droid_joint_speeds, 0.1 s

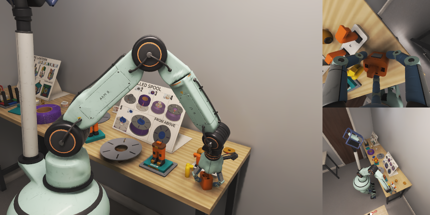R joints 44 34 108 42 39 75, 393 -280 889, 26 22 -94, -85 -41 -33, 52, tips 0 -33 147, 30 18 146, -30 18 147. Torso joints 285. Base. Camera -342 -753 1550, 65 65 -39, 71 -70 1

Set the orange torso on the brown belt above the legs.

[0.00, 0.00, 0.00, 0.00, 0.00, 0.00, 0.65, 0.000, -0.023, 0.001, -0.011, -0.006, 0.000, -0.019, 0.012, 0.001, 0.000, 0.000, 0.000, 0.00]
